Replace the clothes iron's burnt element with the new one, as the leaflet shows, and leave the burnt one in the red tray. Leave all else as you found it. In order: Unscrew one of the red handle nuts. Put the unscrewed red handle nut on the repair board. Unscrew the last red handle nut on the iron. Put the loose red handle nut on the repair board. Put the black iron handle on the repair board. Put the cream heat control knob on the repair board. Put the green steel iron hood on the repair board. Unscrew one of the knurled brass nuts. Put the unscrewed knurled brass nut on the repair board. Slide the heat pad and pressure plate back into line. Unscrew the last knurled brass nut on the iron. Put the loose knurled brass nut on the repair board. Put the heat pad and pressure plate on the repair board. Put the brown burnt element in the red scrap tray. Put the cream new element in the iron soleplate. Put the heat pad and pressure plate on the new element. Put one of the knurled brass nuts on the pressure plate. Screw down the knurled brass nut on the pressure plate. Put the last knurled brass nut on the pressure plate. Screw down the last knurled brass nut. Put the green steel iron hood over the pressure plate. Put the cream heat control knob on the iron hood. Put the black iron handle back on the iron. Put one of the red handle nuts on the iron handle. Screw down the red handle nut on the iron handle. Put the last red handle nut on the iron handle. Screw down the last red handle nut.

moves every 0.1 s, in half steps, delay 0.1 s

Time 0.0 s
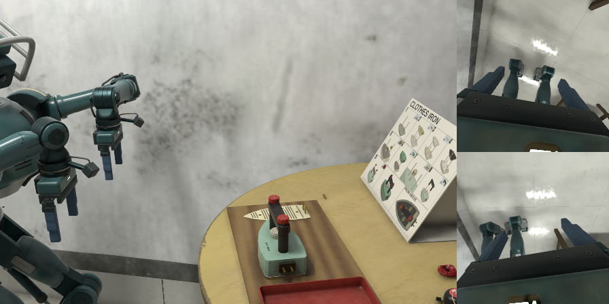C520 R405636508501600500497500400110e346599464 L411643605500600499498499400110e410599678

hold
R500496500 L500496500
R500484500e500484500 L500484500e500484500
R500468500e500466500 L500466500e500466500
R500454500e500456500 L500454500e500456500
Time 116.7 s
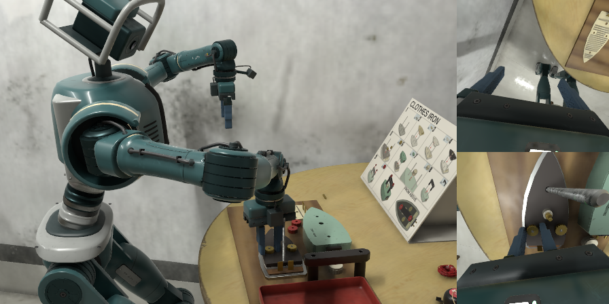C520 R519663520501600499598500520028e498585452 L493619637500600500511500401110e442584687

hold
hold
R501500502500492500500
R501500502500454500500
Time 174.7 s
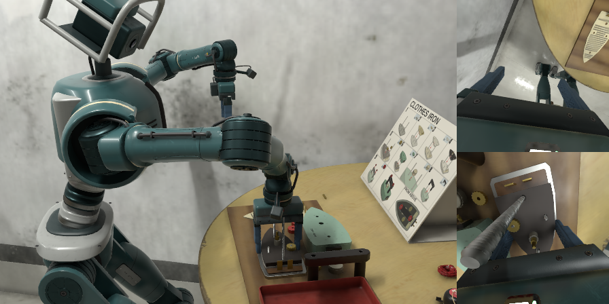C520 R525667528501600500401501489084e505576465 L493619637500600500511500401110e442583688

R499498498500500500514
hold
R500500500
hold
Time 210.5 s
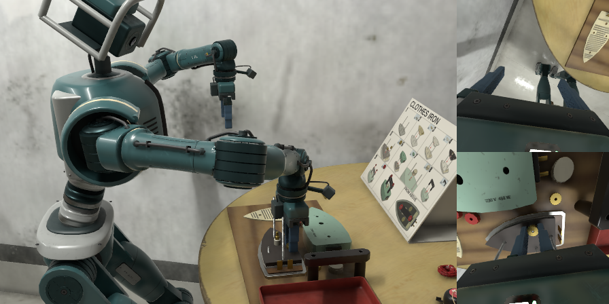C520 R532662522501600499519499402021e502581459 L493619637500600500511500401110e442582688

R500500500500452500500
R500500500500412500500e500498500
R500500500500394500500
R500500500500390500500e500498500
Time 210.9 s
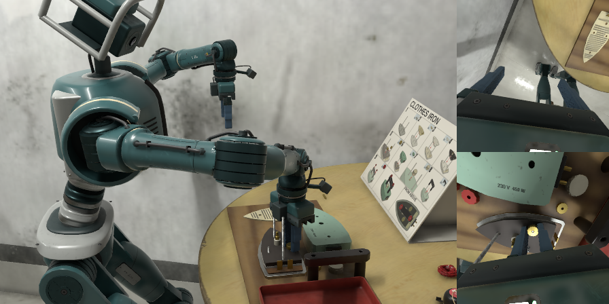C520 R532662522501600499560499420020e502581459 L493619637500600500511500401110e442582688

R500500500500390500500
R500500500500390500500e499496498
R500500500502388499500
R500500500500396500510
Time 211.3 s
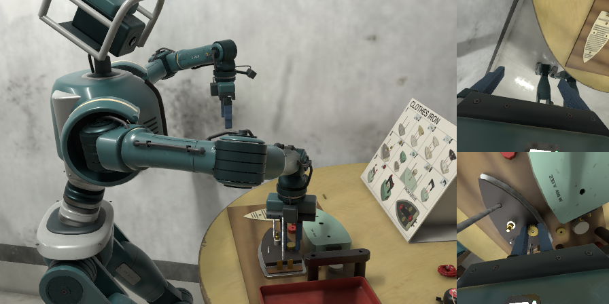C520 R532662522501600499600499491020e502581459 L493619637500600500511500401110e442582688

R500500500500436500508e500498500
R500500500500478500500
hold
R501500502500508500500
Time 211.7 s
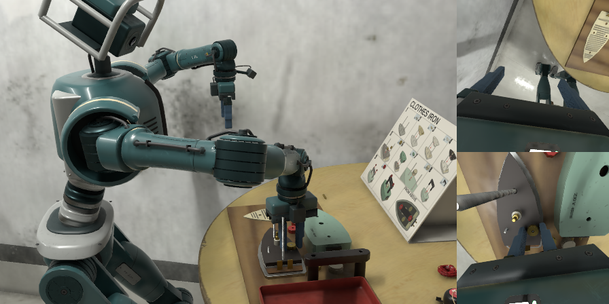C520 R532662522501600499595499530028e502581459 L493619637500600500511500401110e442582688

R501500502500546500500
R500500500500588500500e499498498
R499500498500608500500
R500500500500610500500
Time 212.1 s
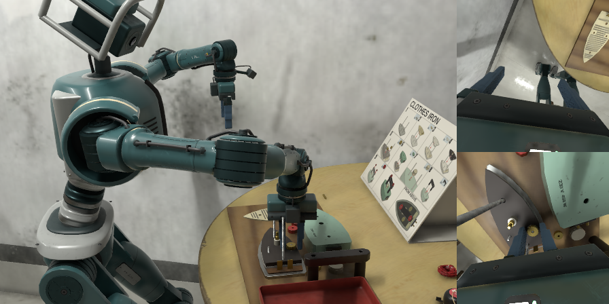C520 R532662522501600499599499486028e502581459 L493619637500600500511500401110e442582688

R500500500500610500500e499498498
R500500500500610500500
R500500500500610500500
R500500500500602500472e500498500
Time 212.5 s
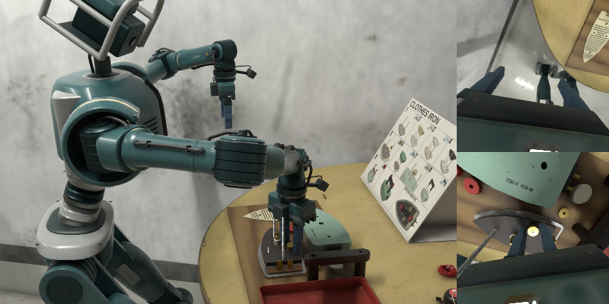C520 R532662522501600500556499417028e502581459 L493619637500600500511500401110e442582688

R500500500500564500500
R500500500500524500500
hold
R500500500500492500500
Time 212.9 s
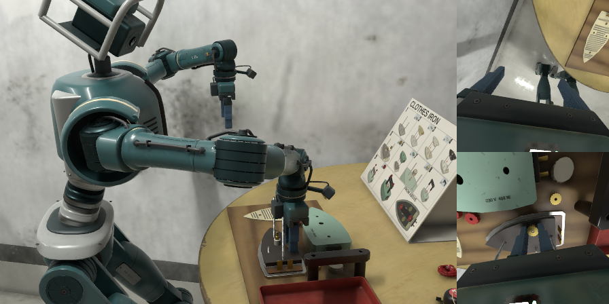C520 R533662522501600499519499402021e502581459 L493619637500600500511500401110e442582688

R500500500500452500500
R500500500500412500500
R500500500500394500500e500498500
R500500500500390500500
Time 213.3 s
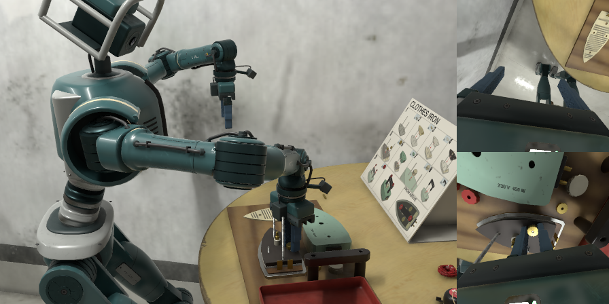C520 R532662522501600499560499420020e502582458 L493619637500600500511500401110e442582688

R500500500500388500500e500498500
R500500500500390500500
R500500500500390500500e500498500
R500500500500396500510
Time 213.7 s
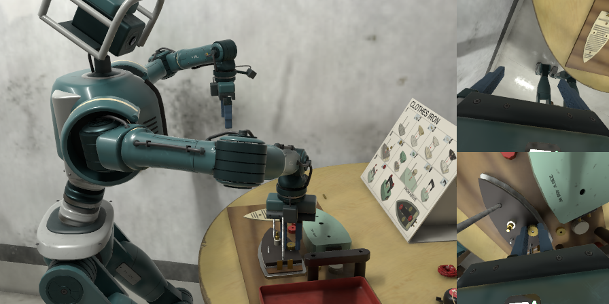C520 R532662522501600499600499491020e502581459 L493619637500600500511500401110e442582688

R500500500500436500508
R500500500500478500500
hold
R500500500500508500500
